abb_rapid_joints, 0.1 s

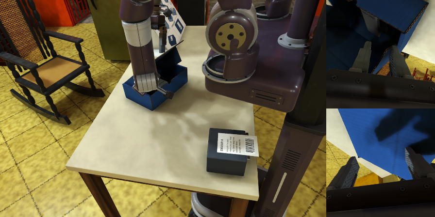R joints -19 24 34 85 33 39 -96, 432 18 207, -6 34 -94, -100 2 7, 94. L joints 18 11 83 85 113 53 -141, 395 126 120, 53 -60 -60, 34 80 -50, 38. Torso joints 770. Base. Camera -104 690 634, 46 -60 -66, -84 -53 -11
T_ROB_R: MoveAbsJ [-18.7,23.8,34.1,85.3,33.2,38.6,-96.3], vmax, fine, tool0;
T_ROB_R: g_MoveTo 93.8;
T_ROB_L: MoveAbsJ [18.1,11.4,82.6,85.2,113.0,53.0,-140.7], vmax, fine, tool0;
T_ROB_L: g_MoveTo 38.2;
Set_torso [770.4];
Set_base [0.0,0.0,0.0];

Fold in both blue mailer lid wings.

T_ROB_R: MoveAbsJ [-18.8,23.6,34.7,85.9,34.0,37.9,-97.0], vmax, fine, tool0;
T_ROB_R: g_MoveTo 94.0;
T_ROB_L: MoveAbsJ [18.4,10.9,82.3,85.9,112.1,53.0,-140.6], vmax, fine, tool0;
T_ROB_L: g_MoveTo 38.1;
